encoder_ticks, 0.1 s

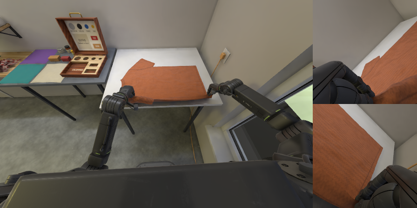R joints 35 60 -48 86 -130 45 -154, 563 -395 850, 1 0 -100, 100 -1 1, 0, tips 13 34 105, 19 44 106, 5 43 106, -11 38 102, -23 40 92. L joints 5 9 -18 126 -1 -72 13, 504 113 943, 35 -6 -93, -92 15 -36, 0, tips 11 -38 105, 19 -44 106, 3 -46 106, -10 -38 103, -23 -40 92. Torso joints 757. Base. Head -3 56. Camera 123 -5 1415, 55 -3 -83, -5 -100 0
2446,2735,1504,3024,574,2561,296,0,13,34,105,19,44,106,5,43,106,-11,38,102,-23,40,92,2110,2150,1847,3486,2034,1233,2200,0,11,-38,105,19,-44,106,3,-46,106,-10,-38,103,-23,-40,92,757,0,0,2048,2014,2687

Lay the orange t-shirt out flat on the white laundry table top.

2483,2711,1497,2984,611,2604,253,0,20,77,77,15,18,92,4,31,98,-11,38,102,-23,40,92,2200,2179,1828,3420,2069,1229,2236,0,20,-78,77,15,-20,93,4,-32,99,-10,-38,103,-23,-41,92,757,0,0,2048,2014,2687
